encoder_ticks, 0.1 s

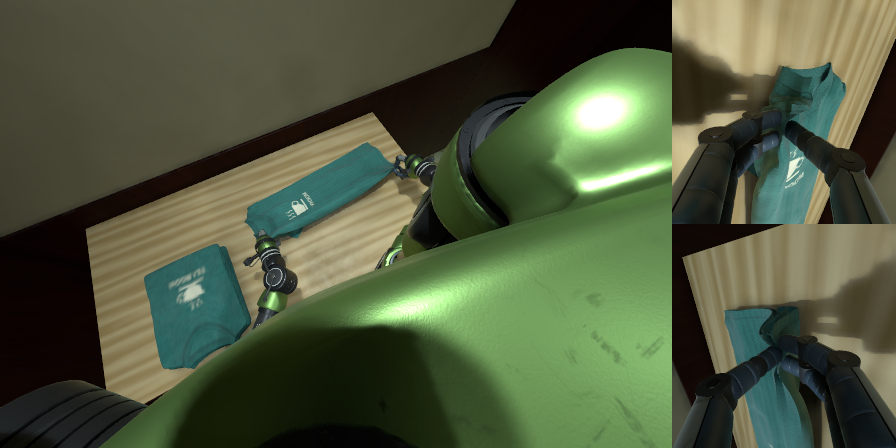R joints 64 -6 98 74 -65 97, 417 -538 84, 59 -3 -81, -81 -1 -59, 0, tips 0 -10 145, 12 3 146, -12 4 147. L joints -48 -25 113 -72 -48 -100, 417 52 85, 59 -3 -81, 81 1 59, 0, tips 0 8 147, 12 -10 147, -12 -9 147. Torso joints 685. Base. Camera 79 -30 865, 31 -19 -93, -52 -85 0
2781,1984,3158,2885,1310,3150,0,0,-10,145,12,3,146,-12,4,147,1507,1769,3336,1228,1504,916,0,0,8,147,12,-10,147,-12,-9,147,685,0,0,2048

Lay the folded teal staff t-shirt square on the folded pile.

2811,1975,3134,2880,1288,3115,0,0,5,137,12,-8,141,-12,-9,141,1467,1755,3311,1211,1474,960,0,0,-11,137,12,4,141,-12,6,141,685,0,0,2048
